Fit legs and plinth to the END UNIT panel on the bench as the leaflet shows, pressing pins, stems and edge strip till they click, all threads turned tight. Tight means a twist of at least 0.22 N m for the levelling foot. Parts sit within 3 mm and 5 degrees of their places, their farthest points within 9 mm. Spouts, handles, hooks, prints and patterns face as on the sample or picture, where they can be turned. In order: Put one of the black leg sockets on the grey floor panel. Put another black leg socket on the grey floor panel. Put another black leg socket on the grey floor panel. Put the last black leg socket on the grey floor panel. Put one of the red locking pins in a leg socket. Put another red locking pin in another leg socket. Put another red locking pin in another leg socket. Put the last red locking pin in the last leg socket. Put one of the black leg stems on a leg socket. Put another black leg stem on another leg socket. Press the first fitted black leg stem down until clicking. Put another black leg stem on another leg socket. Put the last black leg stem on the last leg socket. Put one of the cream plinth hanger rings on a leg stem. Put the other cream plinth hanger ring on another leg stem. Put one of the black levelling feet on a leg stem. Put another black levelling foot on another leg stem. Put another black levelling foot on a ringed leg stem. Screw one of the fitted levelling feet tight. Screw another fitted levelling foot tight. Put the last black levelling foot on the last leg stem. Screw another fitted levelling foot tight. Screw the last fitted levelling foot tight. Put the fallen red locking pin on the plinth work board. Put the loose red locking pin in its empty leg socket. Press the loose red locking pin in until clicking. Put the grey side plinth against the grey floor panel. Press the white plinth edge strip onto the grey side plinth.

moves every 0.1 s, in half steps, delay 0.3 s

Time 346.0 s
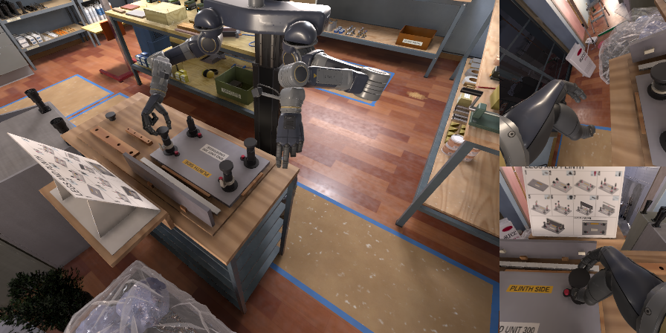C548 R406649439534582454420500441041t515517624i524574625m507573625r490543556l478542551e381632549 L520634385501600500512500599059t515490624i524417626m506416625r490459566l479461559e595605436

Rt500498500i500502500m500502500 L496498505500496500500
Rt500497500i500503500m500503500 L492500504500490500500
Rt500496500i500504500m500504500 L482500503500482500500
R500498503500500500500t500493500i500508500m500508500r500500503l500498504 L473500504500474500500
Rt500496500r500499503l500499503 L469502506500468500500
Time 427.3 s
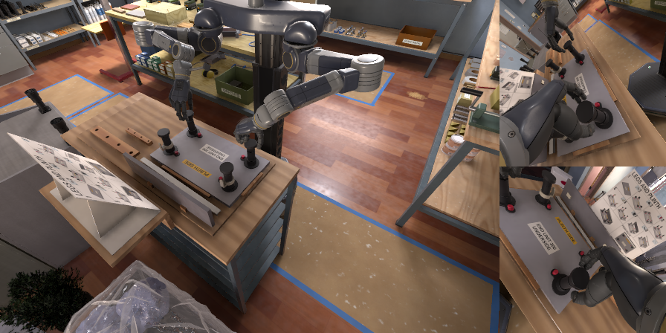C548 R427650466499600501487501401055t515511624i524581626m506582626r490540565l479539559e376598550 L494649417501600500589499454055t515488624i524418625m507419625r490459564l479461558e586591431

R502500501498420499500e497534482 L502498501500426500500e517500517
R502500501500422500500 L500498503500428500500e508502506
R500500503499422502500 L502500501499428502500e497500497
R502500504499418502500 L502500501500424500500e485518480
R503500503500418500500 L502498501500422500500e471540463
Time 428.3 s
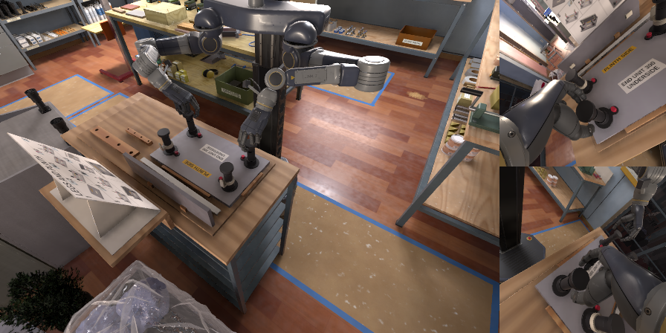C548 R428649466500600500599500484055t515511624i524581626m506581626r490541566l478539560e376612538 L495649417500600501558500582055t515488624i524418625m507419625r490460566l479461559e589594432

R500500503499392502500e531396413 L505500504501398498500e381442477
R500498503499412502500e532418433 L503498503500416497500e408454488
R502498504500456500500e517476467 L502496504500456497500
Re503526487
Rt500505501i500495500m500494500e498534496 Lt500495500i500505500m500505500
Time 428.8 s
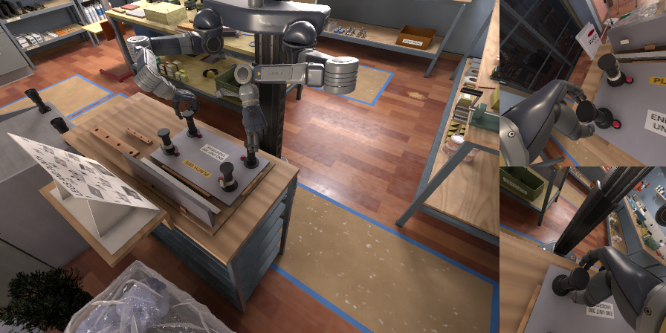C548 R427650467500600500567500574055t515511624i524581626m506581626r490541566l478539560e381598513 L495650417499600500469500595055t515488624i524418625m507419625r490460566l479461559e560585420

R500498500500498500500 L500498500500498500500
R502498501500496500500t500505500i500495500m500494500e503490497 L500498500500496500500t500495500i500505500m500505500
R502498501499500502500t500505500i500494500m500494500e503484497 L502500501500500500500t500496500i500505500m500505500
R502500501500518500500t500499500i500494500m500499500e497474513 L503500503500516500500t500496500i500505500m500505500
R502500501500558500500t500501500i500499500m500498499e485478542 L502500501500554500500t500501500i500501500m500505500e550516505
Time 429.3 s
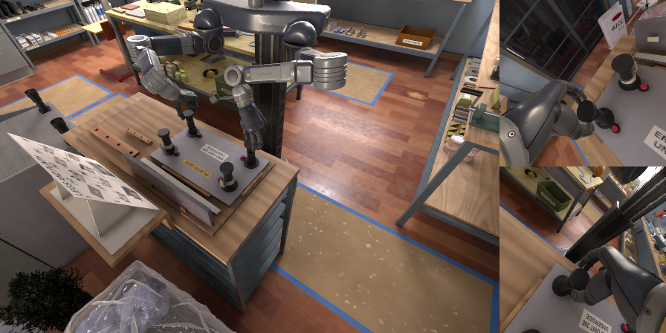C548 R427649467500600500551500586047t515515625i524578626m506577626r490541566l478539560e383598508 L495649417500600500451500587048t515485624i524422626m507422625r490460566l479461559e554583419

R502500501499592502500t501508498i499498499m500496498l501500499 L500500503500586500500t500496500i500502500m500501500e592538512
R502500501500606500500t502514498i499496499m500493498r500500497l501500497 L500500503500600500500t501490499i499504499m500502499r500500498l500499498e616552524
R502498501498608499500t502516497i499493499m500492498 L500500503500602500500t501484498i499507499m500505498r500500497l501500497
R502498501498606499500r500500497l501500497 L502500501500598500500i499508499m500506498r500500497l501500497e616530555
R502498501498602499500i499493499m499491498r500500497l501500498 L502500501502596501500t500485497i499509498m500508498r500500497l501499497
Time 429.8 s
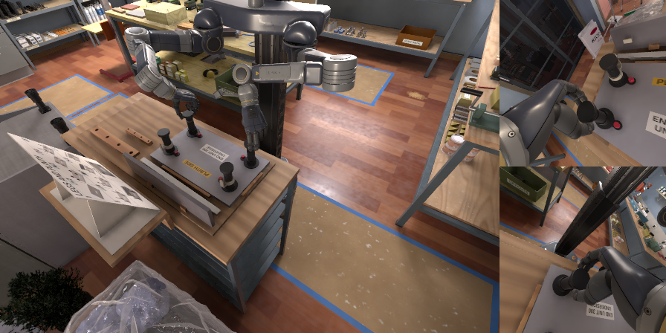C548 R427650467499600500579501561043t514516625i524573626m506574626r490541566l478539559e380593517 L495649417500600500484500599044t515485624i524425626m506427626r490460566l479461559e564587421

R499498502498594499500l500500498 L499500502500590503500r500500497l501500498
R500498500500588500500r500500497l500500498e504492579 L500500500500584503500r500500497l500500498e552530541
R500500500500584500500e507496566 L500500500500580500500r500500497l500500498
R499500502499582502500r500501497l500501498e511488556 L500500500500576500500
R500498503499580502500e511484543 L499498502502574501500i499508499r500499498l500499498
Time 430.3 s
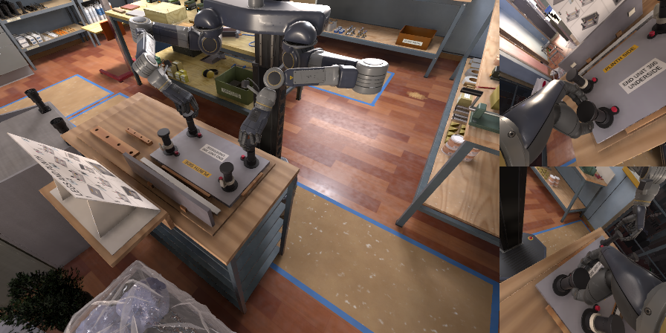C548 R427650466500600500595500468041t515517624i524573626m506574626r490540561l479539555e377591544 L495649417501600500569500572041t515482624i524426625m506427625r490460561l479460555e592597434

R502498501498574499500e508488528 L500498503500574500500e486564486
R502498501498546499500t501515498r500501498l500501498 L500500503499572502500
L500500503500566500500r499499498l500499499
R500498500500504500500 L500500503500542500500
Rr499501499l500501500
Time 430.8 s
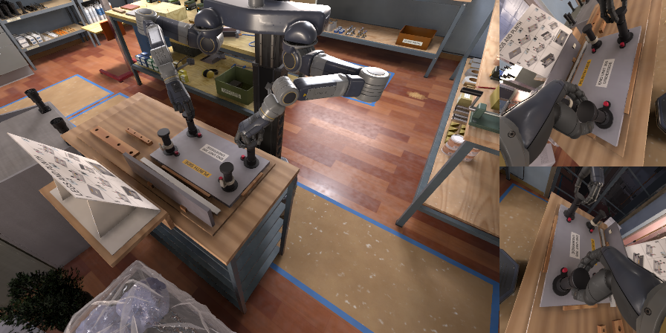C548 R427650466500600500547500412041t515517624i523573626m506574626r490541558l478540553e379588557 L494649417500600500600500509041t515482624i524426625m506427625r491459558l479460552e595608436

R500498503 Lr500498499
hold
R500498503500502500500e497510500 L502498501500502500500
R502498501500514500500e496510502 L502500501498512499500
R502498501498528499500e500506497 L500500500498522499500
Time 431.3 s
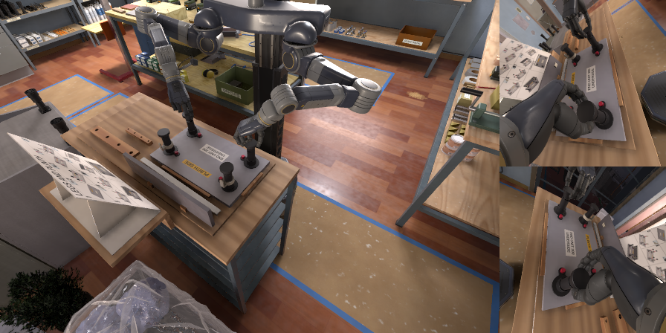C548 R427650466500600500540500408041t515517624i523573626m506574626r490542556l478542551e380587558 L494650417500600500597500477041t515482624i524426625m506427625r490458556l478459551e590613433

R502498501498534499500e498504496 L502498501500528500500
R500498503500538500500e495512491 L502498501500532500500
R502498504502552501500t500515497r500501500e489522473 L500500503498542499500
R502500501500566500500 L500500503498550499500
R500500500500572500500e488506430 L500500503500556500500e455496473
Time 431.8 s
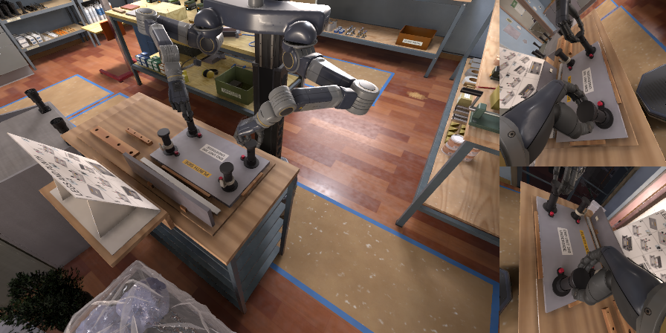C548 R427650466500600500524499403041t515517624i523573626m506574626r489543556l478542551e379588558 L494650417500600500593500464041t515482624i524426625m506427625r490457556l478459551e588614431

R500498503500572500500e491512411 L502500501500558500500
R500498503500572500500 L502500501501558498500
R499498502500572500500 L500500503501556498500
R499498502500574500500e519480390 L502500504500556500500
R500498503500574500500e528470395 L502500504498558499500e452472476
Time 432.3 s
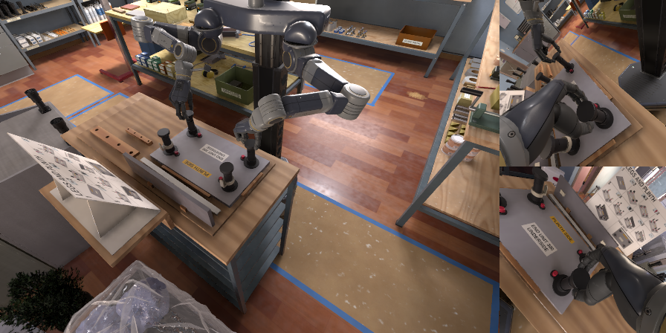C548 R427650466500600500466500406041t514517624i523573626m506574626r490543556l478542551e376592543 L494650417500600499566500425041t515482624i524426625m506427625r490457556l478459551e577613424

R502498504502572501500e538460404 L502500504498558499500e453444482
R500500503502572501500e541462417 L502500504500556500500e456430484
R500498503500572500500e540468434 L503500503500556500500e452430489
R502498504500568500500e534472450 L502500501500554500500e454448490
R500498503500542500500e523478472 L500498503500534500500
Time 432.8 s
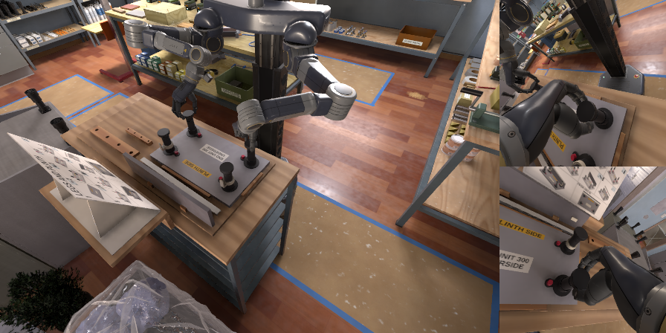C548 R427650466500600500414500449041t514517624i523573626m506574626r490543556l478542551e382586515 L494650417500600499517499401041t515482624i524426625m506427625r490457556l478459551e564607419

R500498503
hold
hold
hold
hold
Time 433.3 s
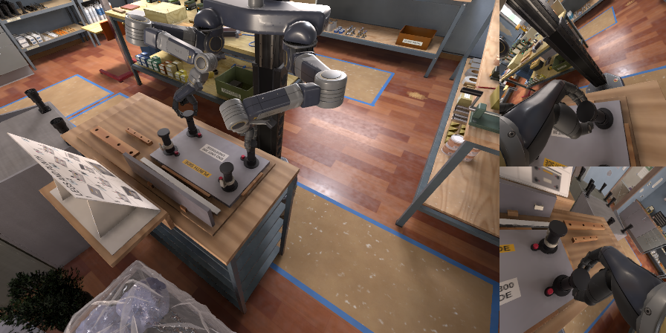C548 R427650466500600500400500493041t514517624i523573626m506574626r490543556l478542551e390579504 L494650417500600500481500402041t514482624i524426625m506427625r490457556l478459551e556596417

R500498503500504500500t501507499i500496499m500496499 L502500501500502500500t500492499i500504499m500504499e493494499
R500498503500506500500t500499500i500499500m500499500 L502500501500504500500t500501500i500501500m500501500e490488499
R500498503500502500500t500499500i500502500m500502500 Lt500501500i500498500m500498500e496484502
R502498501500490500500t500498500i500503500m500503500 L502498501500490500500t500502500i500497500m500497500
R502500501500454500500t500497500i500505500m500504500e474522531 L502500501500458500500t500503500i500496500m500496500e530492507
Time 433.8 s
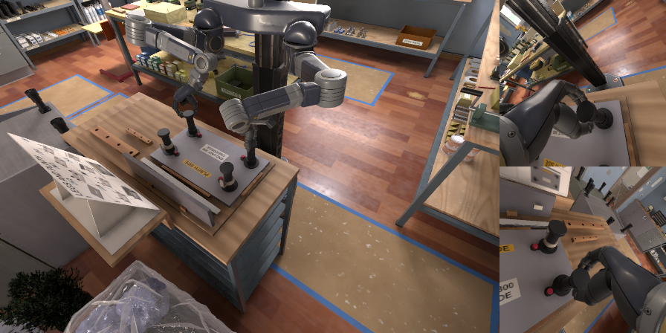C548 R427650466500600500400500494042t514516624i524573625m506574626r490543556l478542551e390579504 L494650417500600500480500402042t514483624i524426625m506427625r490457556l478459551e556595417

R502500501500426500500t500495500i500507500m500506500r500499502l500499501e458536556 L500500503500432500500t500505500i500495500m500494500r500501502l500501502
R502498504498446499500t501498500r500500504l501498505 L500498503500450500500t501503500r500503503l501503503
Rr500499504l500499503 L500496503499482502500t501501500r500501505l500502505
Rl501499505 Lr500501503
Rr500497504l501499504 L500500500500500500500r500500502l500500502
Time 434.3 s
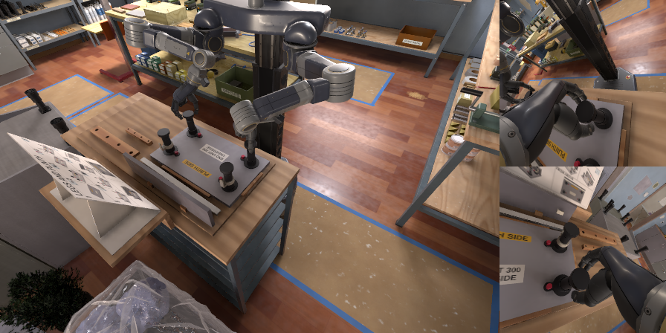C548 R427650466500600500408500460053t514511624i524580626m506580626r490543557l478541552e385583510 L494650417501600500512500401053t514488624i524420625m506421625r490458557l478459552e562592419

Rr500498504 Lr500500502l501500502
Rm501500499r500499504l500499502 Lr500500502
R500498503 L502498504r500500502l501500502
Rr500500502 L502498504r500500502l500500502
Lr500500502
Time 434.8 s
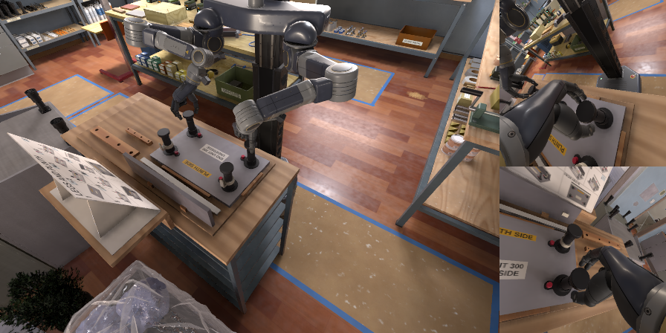C548 R427650466500600500410500457055t514512624i524581626m506582626r490540564l479539558e384584513 L494650417500600500516500401054t515488624i524419625m506419625r490459562l479461557e564592419

Lr500500502
hold
Lr500501501
Le497494500
Le493478502
Le493468505
R502500501500484500500e490514515 L500498503500486500500e505474507
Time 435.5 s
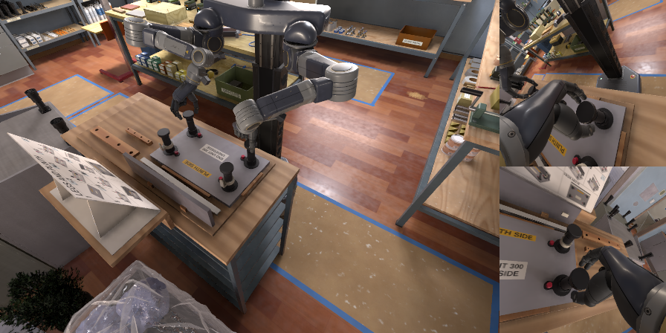C548 R427650466500600500410500457055t514512624i524581626m507582625r490540566l478539559e384584513 L494650417500600500516500401054t515488624i524419625m506419625r490459565l478461559e564592419

R502500501500446500500e470538561 L500500503500450500500e544502513
R502500501500414500500 L502500501499420502500e576530522
R502498504500404500500 L502498501499410502500
R503496505497404500500 L503496503499410502500e579520537
R503498503497410500500 L502496501499416502500
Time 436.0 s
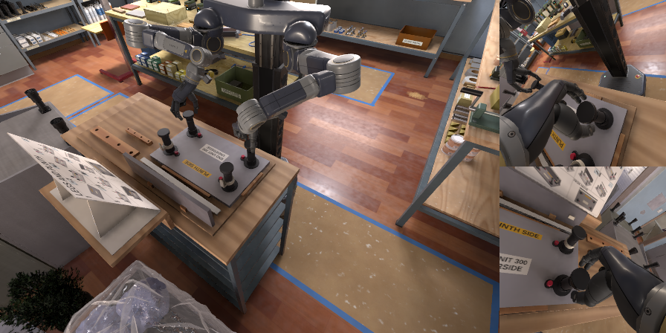C548 R427650466501600500419501441055t514512624i524581626m507582625r490540566l478539559e381587519 L494650417501600500532499405054t515488624i524419625m506419625r490460566l478461559e567587421

R500500500498416499500 L500498500502422501500e556508536
R498498499498420499500 L501500498502426501500
R500498500498422499500 L503500500499430502500e539488535
R502498501498424499500 L503500503500430500500e532494530
R502498501497424500500e497562495 L500498503500428500500e523494522
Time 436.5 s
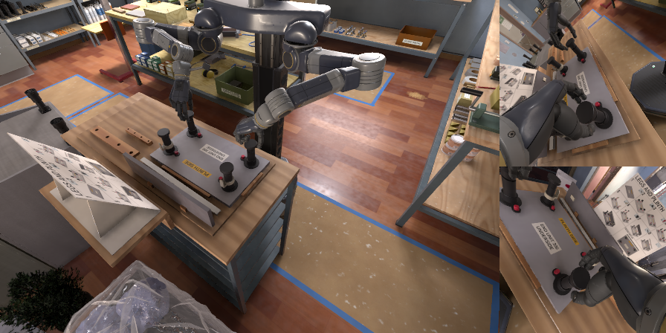C548 R428650467500600501492501400055t514512624i524581626m507582625r490540566l478539559e377595552 L494650417501600499591499458054t515488624i524419625m506419625r490460566l478461559e588591431

R502500501499422502500 L502498501499428502500e513492516
R502500501500420500500 L502500501499428502500e505496507
R502500501500422500500 L502500501500428500500e492508491
R503500503499422502500 L502500501500426500500e482532475
R502500504499416502500 L502498501500420500500e464536459
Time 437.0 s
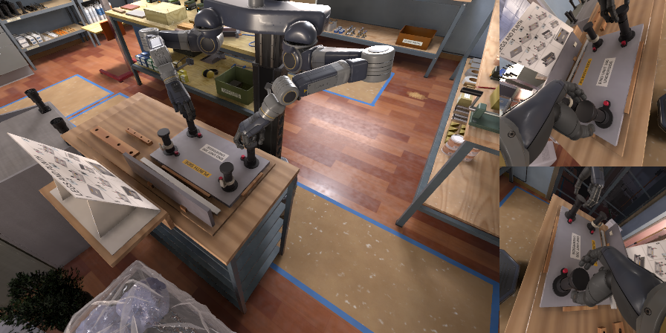C548 R428650466500600500560500420055t514512624i524581626m507582625r490540566l478539559e377608555 L495650417501600499597500525054t515488624i524419625m506419625r490460566l478461559e595589439

R500500503500408500500 L503498500499412502500
R499500502500404500500 L501498498499408502500
R500500503499404502500e512490401 L500498500500408500500
R502500504499402502500e514462408 L502500501500408500500
R502500504500402503500e516420415 L503500503498408499500e384464461
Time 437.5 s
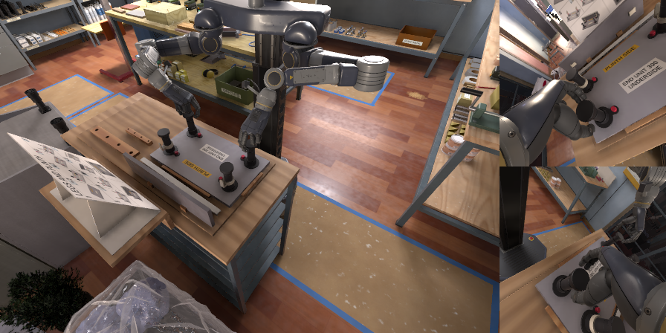C548 R428650467500600500599500487055t514512624i524581626m507582625r490540566l478539559e376614537 L495650417500600500555500583054t515488624i524419625m506419625r490460566l478461559e588593432

R500498503499404502500e527394421 L503500505500408497500e390456473
R500496503500412500500t501505500i500495500m500495500e534398432 L502498504501414498500t500495500i500505500m500505500e402458489
R500498503500444500500e527440455 L502498504500446500500
R502498501500478500500t500505500i500495500m500495500 L502498501500480500500t500495500i500505500m500505500
R502498501500498500500t500504500i500495500m500495500 Lt500496500i500505500m500505500
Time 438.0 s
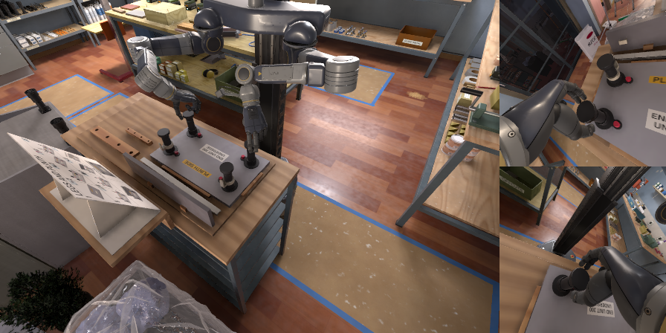C548 R427650467500600500570500572055t514512624i524581626m507582625r490540566l478539559e381599514 L495650417500600499472501596054t515488624i524419625m506419625r490460566l478461559e560586420

R502498501500514500500t500499500i500494500m500496500 L502498501501512498500t500501500i500506500m500505500
R500500503500546500500t500501500i500499500m499500500e486502533 L502500501501544498500i499500500m500505500e536516504
R500500503500576500500t501507499i500498499m500499499r500500499 L502500501500570500500t500495500i499502500m500501500e569534508
R503500503500588500500t501514498i499497499m500497499r500500497l501501498 L500500503500582500500t500488499i499503499m500501499r500499498l500499498e589540515
R504498501498590499500t502515498i499494499m500494499l501501497 L500498503500584500500t501484498i499508499m500505498r500500497l501500497
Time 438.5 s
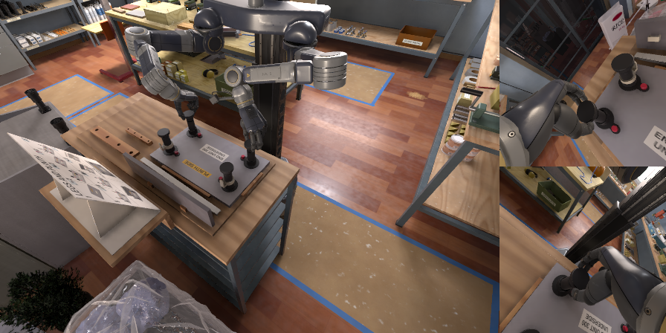C548 R427650467500600500553500585044t515515624i524574626m507575625r490540566l478539559e384591509 L495650417500600500453500588044t515485624i524425626m506426625r490460566l478461559e554583419

R502498501498590499500m500493499r500500497e482496584 L500500503500584500500t501487498i499509498m500506498r500500497l501499497
R500500500500590500500t501514498i499492499m500492498r500500497l501501498e485508587 L502500501500584500500t501486498i499511498m500508498r500500497l501499497
R500500500500590500500r500500497l501501498 L500500503500586500500r500500497
R502498501500588500500r500500497l500500498e496504586 L499500502500584500500r500500497l500500498
R502498501500584500500t502514498r500501497l500500498 L500500500502580501500r500500497l500500498
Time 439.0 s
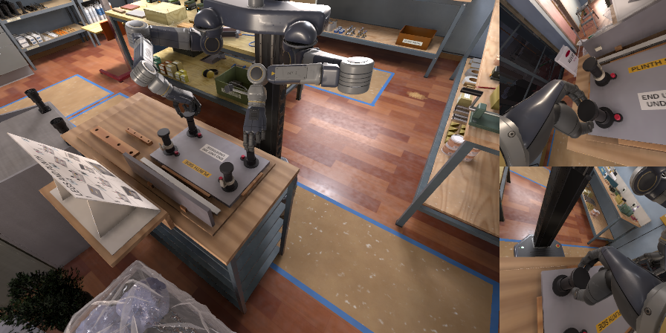C548 R428650467500600500598500522041t515518624i524574625m506575625r490540563l479540556e378590529 L495650417501600500524500597040t515482624i523425626m506428625r490460563l479461557e578590425

R500500500498582499500e506496570 L499500502502578501500
R499500502498582499500r500501498l500501498e510496560 L500500503500578500500m500505498r500499498l500499498
R502498501500582500500e508494546 L500500503498578499500
R502498501500578500500e507492532 L500500503500574500500i499509499m500505499r500499498l500499498
R502498501498572499500r500501498l500501499e507494514 L500500503500570500500t500490498i500507499m500503500
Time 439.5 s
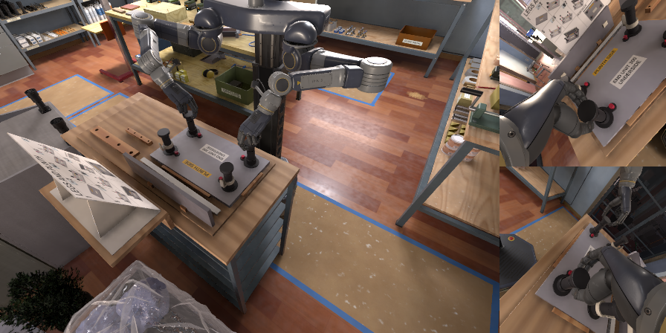C548 R428650466500600500582500443041t515518624i524573625m507575625r490541559l479540553e377590550 L495650417501600500585499552040t515482625i524426625m506429625r490460559l479460553e595598437

R500500500500570500500e497502500 L500500503500566500500r499499499l500499499
R499500502503572500500e490524478 L502500504500566500500m500504499
R499500502501572498500r499501499e486546457 L503500503498568499500i499508499r499498499
R499500502500578500500e485536430 L503500503498572499500
R499498502500584500500 L503500503498576499500t502489498i499509498m500506498
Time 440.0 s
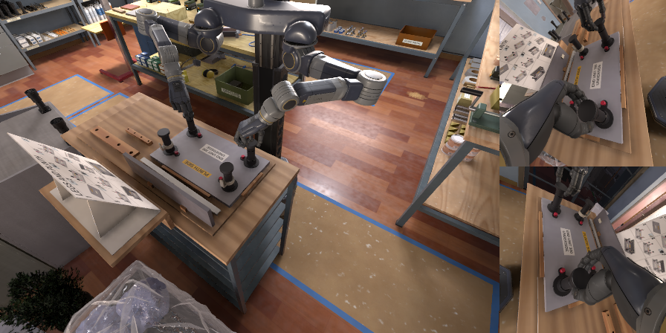C548 R428650466500600500525500403041t515518624i524573625m507575625r490542556l478542551e379589558 L494650417500600500599500487040t515482624i524425626m506428625r490459556l478458551e593608434

R502498501500586500500 L503500503501580498500t502487498i499511498m500507498e432494459
R502500501502588501500e515462364 L503500503501582498500e428482458
R502500501502592501500e526458363 L505500504498584499500t502486498
R500498503502592501500e541456376 L506498502498584499500e423482470
R502500504502590501500e549452395 L506498502498584499500t503486498e427456475
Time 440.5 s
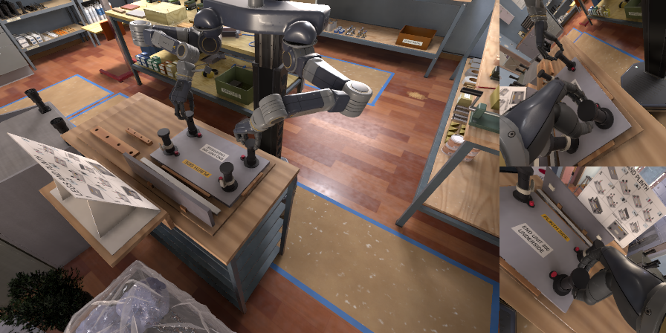C548 R427650466501600500453500412041t515518624i524573625m507575625r489542556l478542551e376594538 L494650417500600500568500427040t514482624i524425626m506428625r490457556l478458551e578611425

R502500504502590501500e553450414 L507498504498584499500e429426482
R502498504500572500500e542460447 L506498502498566499500e444432489
R500498503500534500500 L504498501498532499500
R502498501500508500500
hold
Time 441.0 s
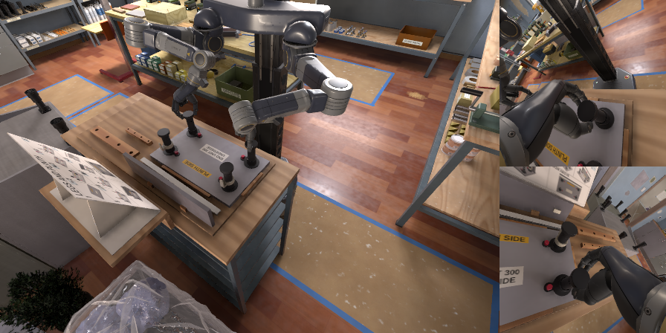C548 R427650466500600500403500477041t515518624i524573625m507575625r489542556l478542551e387581507 L494651418499600500495500400040t514482624i524426626m506428625r490457556l478458551e560601417

Lt504485497
hold
Rt501511498i499495499m500495499 Lt503489498i499507499m500504499
R500498503500504500500t500504500i500498500m500498500 L506498499498502499500t501496500i500502500m500502500e493492499
Rt500499500i500501500m500501500 L506498499498504499500t500501500i500499500m500499500e496482502
Rt500498500i500502500m500502500 L504498501498500499500t500502500i500498500m500498500e496480502
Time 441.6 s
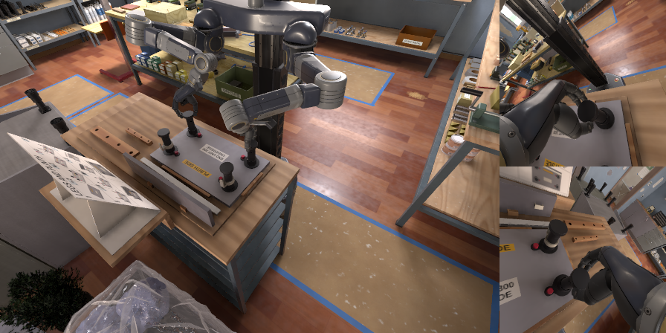C548 R427650466500600500400500492041t515518624i524573625m507575625r489542556l478542551e390579504 L494651418500600500481500402040t514482624i524426626m506429625r490457556l478458551e556597417

R503500503500492500500t500497500i500504500m500503500 L504498501498488499500t500503500i500497500m500497500e503482503
R502500501500462500500t500496500i500504500m500504500e482512524 L503500500497456500500t500504500i500496500m500496500
R502498501500434500500i500506500m500504500r500500503l501498503e465528549 L503500500497422500500t501505500i500495500m500493500r500502504l500502503
R503498503500422500500r500499503l500499503e455540569 L502498501500408500500t501502500r500501504l500501503e580512520
R502500501500420500500r501498507l501498505e452548585 L502498501500406500500t501500500r500502507l501502506
